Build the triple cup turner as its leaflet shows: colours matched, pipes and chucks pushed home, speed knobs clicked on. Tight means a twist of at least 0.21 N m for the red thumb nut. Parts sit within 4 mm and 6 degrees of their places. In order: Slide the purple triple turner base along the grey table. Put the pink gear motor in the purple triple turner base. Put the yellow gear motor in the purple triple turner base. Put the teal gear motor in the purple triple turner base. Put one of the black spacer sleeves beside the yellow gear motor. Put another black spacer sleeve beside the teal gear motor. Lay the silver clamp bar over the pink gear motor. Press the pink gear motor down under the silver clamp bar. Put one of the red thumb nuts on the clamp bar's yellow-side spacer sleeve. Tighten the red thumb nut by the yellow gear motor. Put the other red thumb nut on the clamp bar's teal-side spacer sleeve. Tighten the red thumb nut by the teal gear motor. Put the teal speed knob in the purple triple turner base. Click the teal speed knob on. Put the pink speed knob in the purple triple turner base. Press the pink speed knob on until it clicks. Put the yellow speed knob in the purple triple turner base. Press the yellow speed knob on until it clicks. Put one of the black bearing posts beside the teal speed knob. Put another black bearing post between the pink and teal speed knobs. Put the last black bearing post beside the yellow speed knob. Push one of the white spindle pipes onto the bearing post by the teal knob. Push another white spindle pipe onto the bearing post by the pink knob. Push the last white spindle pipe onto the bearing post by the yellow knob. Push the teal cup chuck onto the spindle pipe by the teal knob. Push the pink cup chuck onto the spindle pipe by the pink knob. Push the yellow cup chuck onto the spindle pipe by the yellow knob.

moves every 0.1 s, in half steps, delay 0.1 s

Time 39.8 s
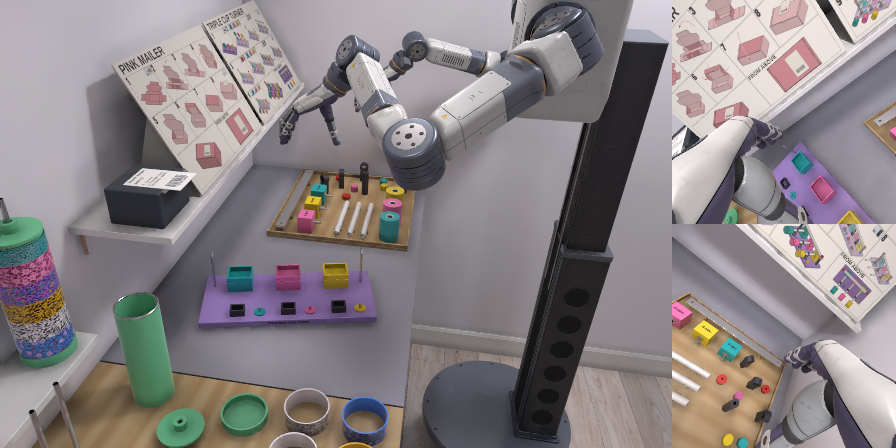C530 R534636671500600500402500518096t515488623i521606624m504606625r487607622l472604602e638604677 L488614552500600500598500482096t515512623i521394624m504394625r487393622l472396602e536589470

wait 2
Ri501500500r500489501l500498501
Ri502500500m501500500r500458494l502476507
Ri502500500m502500500r502437467l506446496
Rm502500500r503450448l507439468
Rl505462455
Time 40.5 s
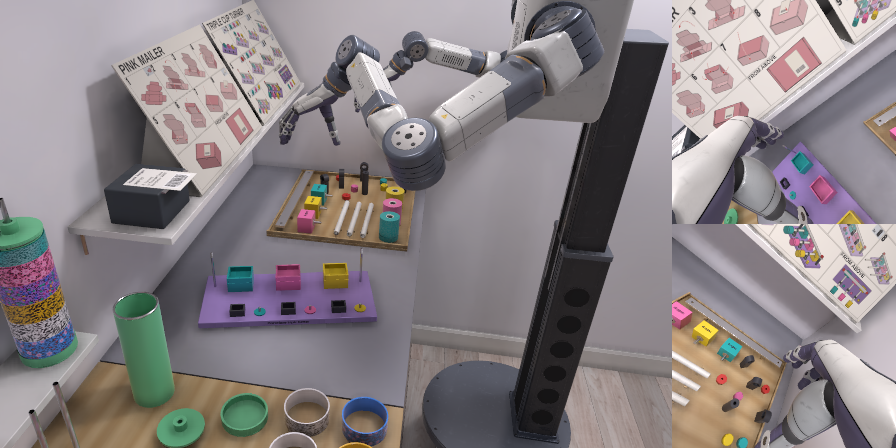C530 R534636671500600500402500518096t515488623i523605624m505606625r488550602l476562605e638604677 L488614552500600500598500482096t515512623i521394624m504394625r487393622l472396602e536589470

Rl501489465
Rl500500486
Rr500501495l501500495
Rl501501497
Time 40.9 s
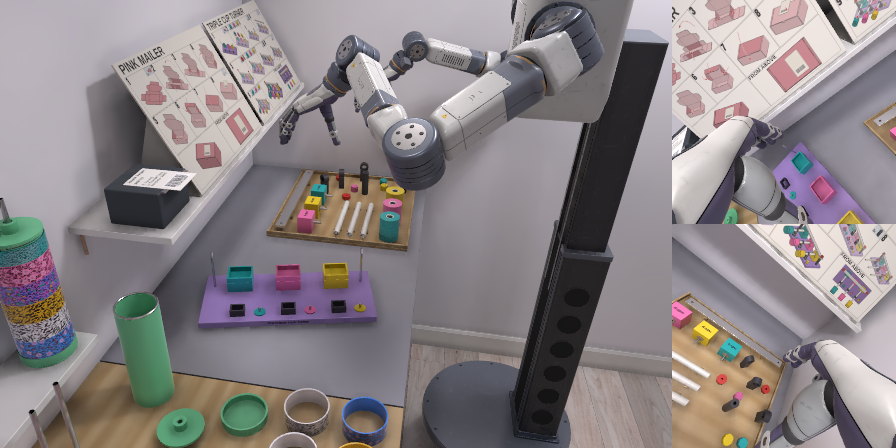C530 R534636671500600500402500518096t515488623i523606624m506606625r490540570l478538563e638604677 L488614552500600500598500482096t515512623i521394624m504394625r487393622l472396602e536589470

Rl500501497 Li501500500r500511501l500502501
Rr500500499l500501499 Li502500500m501500500r500542494l502524507
Li502500500m502500500r502563467l506554496
Lr503550448l507561468
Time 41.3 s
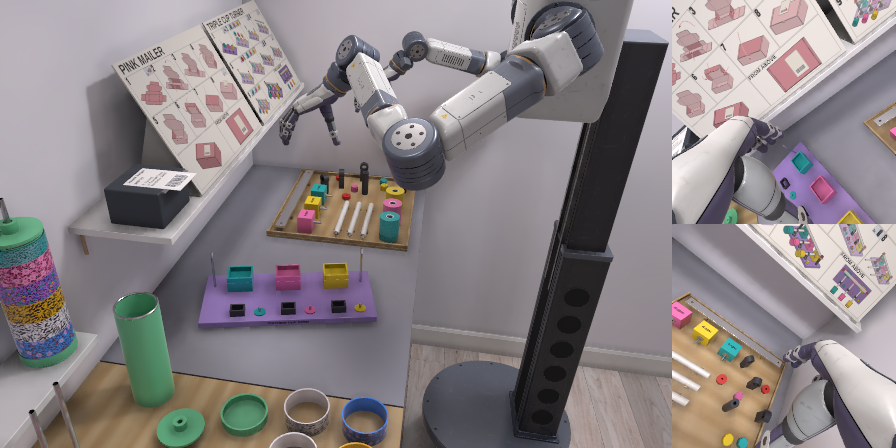C530 R534636671500600500402500518096t515488623i523606624m506606625r490540566l479539560e638604677 L488614552500600500598500482096t515512623i523395624m505394625r487423620l473411608e536589470

Ll505538455
Ll501511465
Ll500500486
Rt500501500i500499500m500499500 Lt500499500i500501500m500501500r500500495l500499494
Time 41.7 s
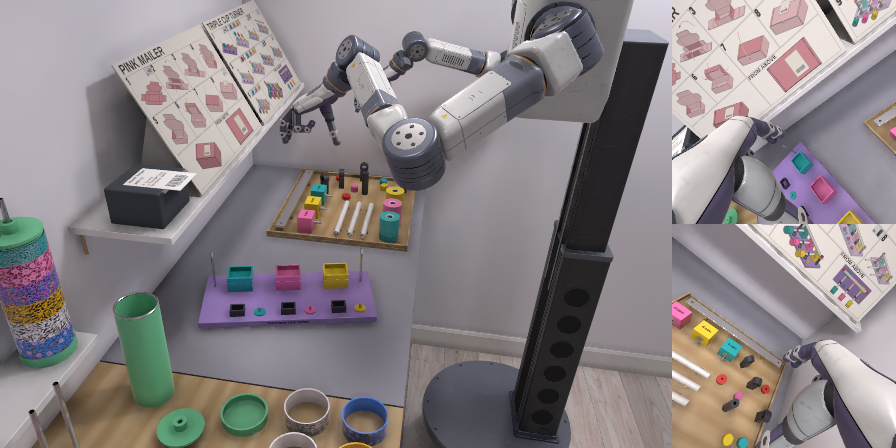C530 R534636671500600500402500518096t515488623i523606624m506606625r490540566l479539560e638604677 L488614552500600500598500482096t515512623i523394624m506394625r490460571l478462564e536589470

R495496489500498500500t500505501i500492501m500495500 L501496489500504502500t500495501i500508501m500505500
R491490471500496500500 L503488470503510503500
R481482443500494500500t500508501i501493501m500495500 L504476441505522505500t500492501i501507501m500505500
R472472414500490500500i501495500m500495500 L504466410508532508500t500493500i501505500m500505500
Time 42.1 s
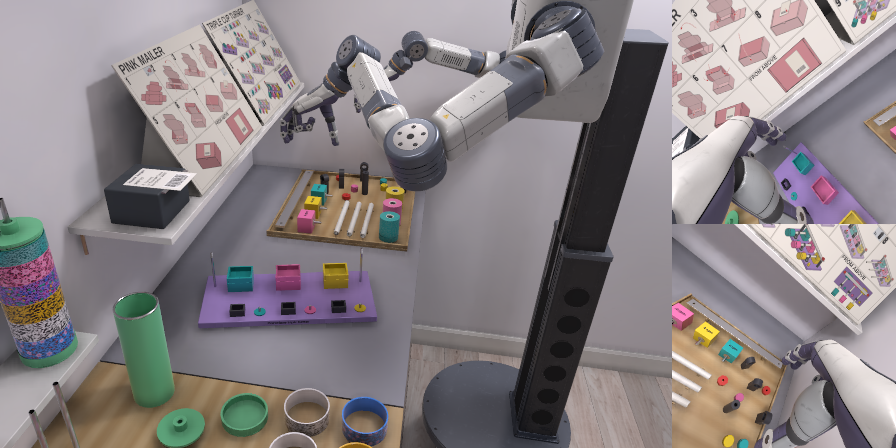C530 R533635669500600500401500517092t515493624i523598625m506602625r490540566l479539560e635605677 L488613549499600501598501478092t515507624i523402625m506398625r490460566l478461560e538588464

R465462389500486500500t500505500i500495500m500495500 L506456385509542510500t500494500i500505500m500505500
R465456373500484500500t500505500i500496500m500495500 L507450368511548512500t500495500i500504500m500505500
R467452364500482500500t500505500i500495500m500495500 L510446361512550514500t500494500i500505500m500505500
R471452363500482500500t500505500i500495500m500495500 L510444361514552513500t500494500i500505500m500505500
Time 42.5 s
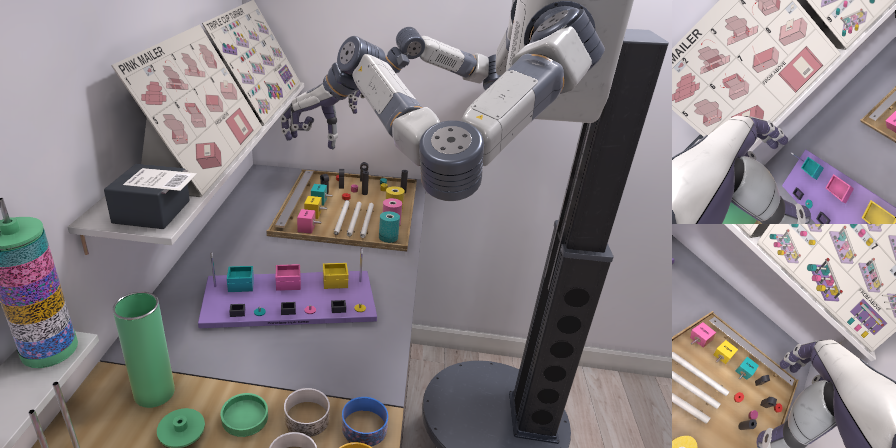C530 R526628648500600500400500508079t515500624i524592625m506596625r490540566l479539560e621610673 L489605528493599508588509453078t515499624i524408625m506405625r490460566l478461560e555577438

R478450365500482500500t500505500i500496500m500495500 L508444364514550513500t500494500i500504500m500505500
R485452370500482500500t500505500i500495500m500495500 L505444367513548511500t500494500i500505500m500505500
R490452372500482500500t500505500i500495500m500495500 L504448369511548512500t500495500i500505500m500505500
R494452373500484500500t500505500i500495500m500495500 L504448369512548514500t500495500i500505500m500505500
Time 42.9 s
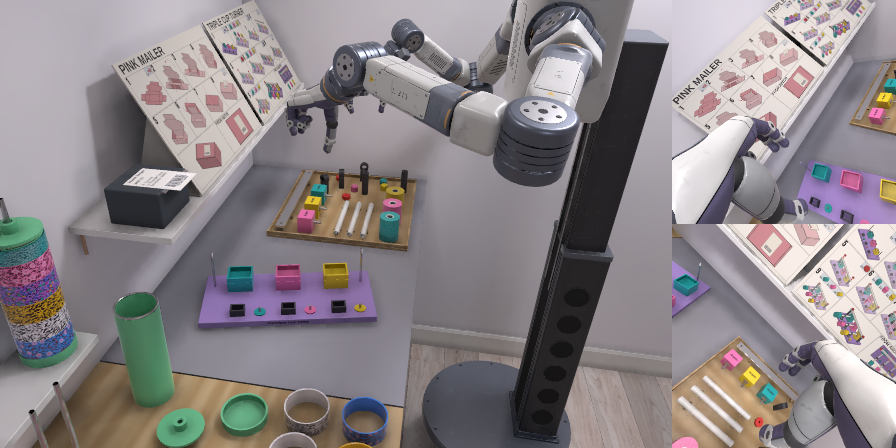C530 R523618623500600501400500497066t515506624i524586625m506589625r490540566l479539560e601614664 L491594503489598518567521429064t515492624i524414625m506411625r490460566l478461560e575559423

R497448369500484498500t500505500i500495500m500495500 L505448373512548514500t500495500i500505500m500505500
R505446367498484499500t500505500i500495500m500495500 L505452383511544512500t500496500i500505500m500505500
R510444363498482500500t500504500i500495500m500495500 L506458401511540510500t500496500i500505500m501505500
R517444364500482500500t500504500i500495500m500495500e398468431 L504472429508530508500t500496500i500505500m501505500
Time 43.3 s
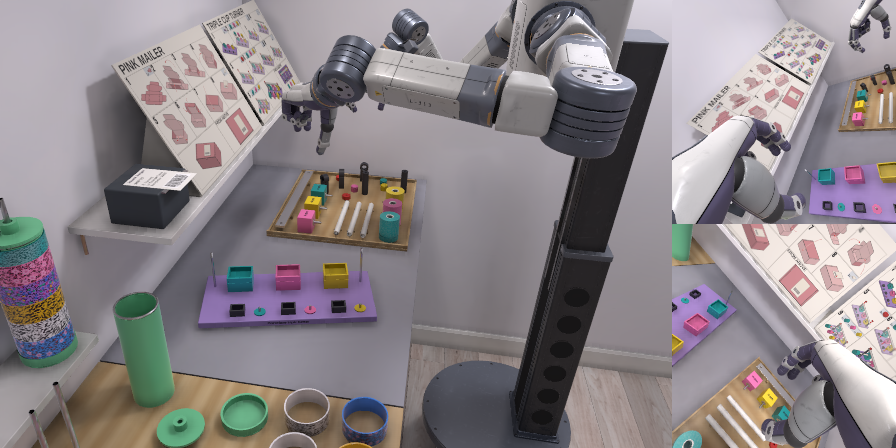C530 R523609598500600500401500486054t515512624i524579625m506583625r490540566l479539560e582614650 L491585480488595528542531415053t515487624i524421625m506417625r490460566l478461560e581552420

R523442364500482500500t500504500i500495500m500495500e387434453 L503482456505518505500t500496500i500505500m500505500
R528442369500482500500t500504500i500495500m500495500e382406468 L501492481500508502500t500496500i500505500m500505500
R534446376500482498500t500504500i500495500m500495500e390396464 Lt500496500i500505500m500505500
R534450390498484499500t500504500i500495500m501495500e405396460 Lt500496500i500505500m500505500
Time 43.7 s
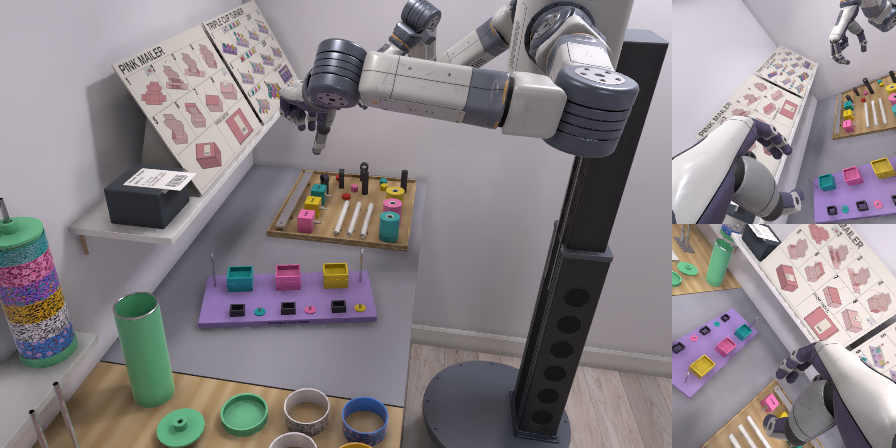C530 R527598573499600501403499475043t515516624i524573625m506577625r490540566l479539560e561599641 L492581472488594532532534412042t515482624i524427625m506423625r490460566l478461560e581553421

R530458408498488499500t500504500i500495500m501495500e425404464 Lt500496500i500505500m500505500
R522470432498492499500t500504500i500494500m500495500e448424474 Lt500496500i500505500m500505500
R514480457t500504500i500495500m500495500e468446481 L500500500t500496500i500505500m500505500
R508492482t500504500i500494500m500495500e486472495 Lt500496500i500506500m500505500
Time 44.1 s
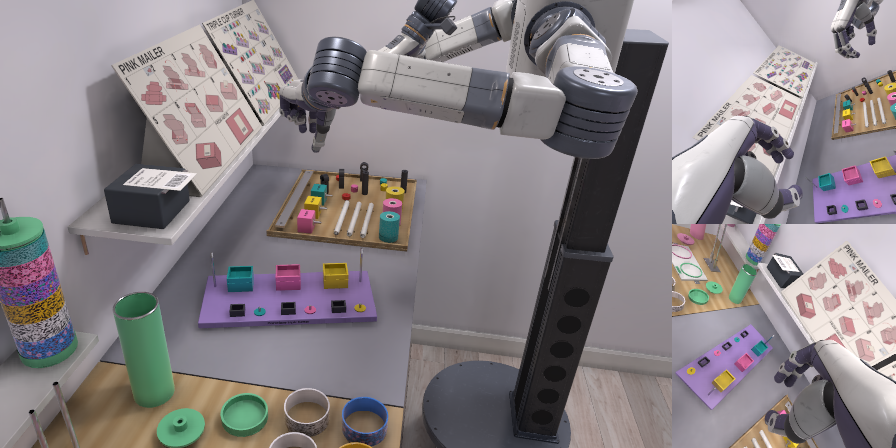C530 R532591556500600501405500468032t515521624i524566626m506570625r490540566l479539560e549584635 L492581472488594532532534411031t515477624i524433626m506430625r490460566l478461560e581553421

R503498495498498500500t500504500i500494500m500495500e496490501 Lt500496500i500506500m500505500
Rt500505500i500494500m500495500 Lt500496500i500506500m500505500
R499500502t500505500i500494500m500495500 Lt500496500i500506500m500505500
Rt500505500m500495500 Lt500496500m500505500
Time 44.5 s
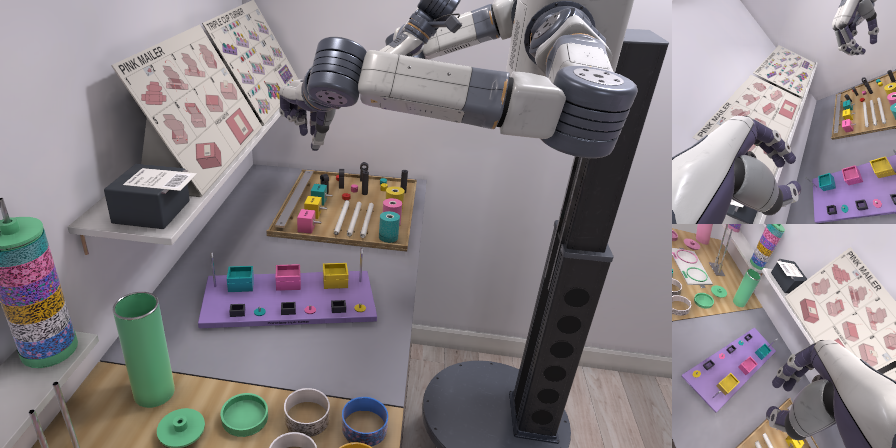C530 R533590555500600500406500467020t515526624i524559626m506564625r490540566l479539560e549583636 L492581473488594532532534411019t515473624i524441626m506436625r490460566l478461560e581553421

Rt500505500m500495500 Lt500496500m500505500 B500505500
Rt500505500m500495500 Lt500495500m500505500 B500517500
Rt500505500m500496500 Lt500495500 B500531500
Rt500505500 Lt500495500 B500545500
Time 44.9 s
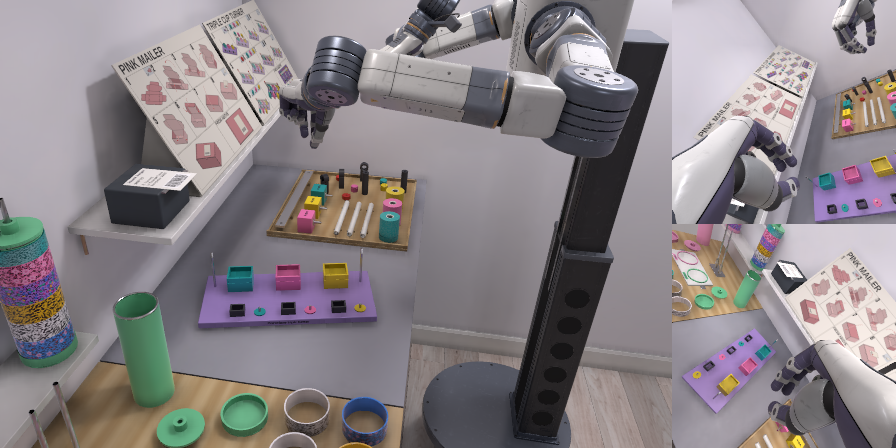C530 R532590553500600499406499467010t515532624i524556626m506558625r490540566l479539560e548583630 L491581470488594531532534411010t515467624i524444626m506442625r490460566l478461560e580553415

Rt500502499 Lt500498499i500501499m500502499 B500555500
Rt500507498i499497499m500496499r500500498l500500498 Lt500493498i499504499m500504499r500499498l500499498 B500563500
Rt500502500i500501500m500500499r500499500l500500499 Lt499499500i500499500m499500500r500499500l501500500 B500566500
Ri500501500m500501500 Lm500499501 B500565500
